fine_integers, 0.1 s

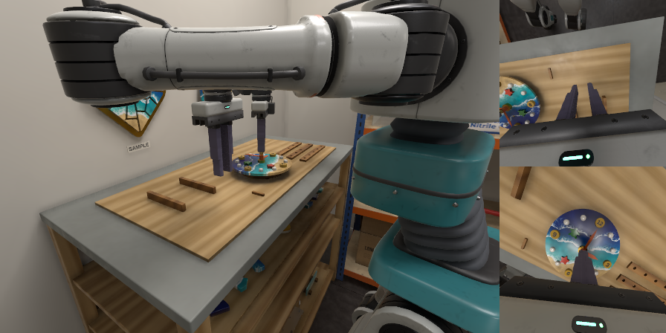R 517 -41 96, 0 1 -100, 58 -82 -1, 0. L 401 221 122, 0 0 -100, -21 98 0, 25. Base. Camera -55 564 334, 68 -65 -35, -70 -72 -2
51662,-4076,9621,-29877,-9470,-103,0,40131,22092,12183,3376,-31230,39,2489,0,0,0

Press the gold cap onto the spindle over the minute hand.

51664,-4075,8421,-29879,-9471,-61,0,40181,22082,12149,3375,-31239,41,2489,-2,7,0
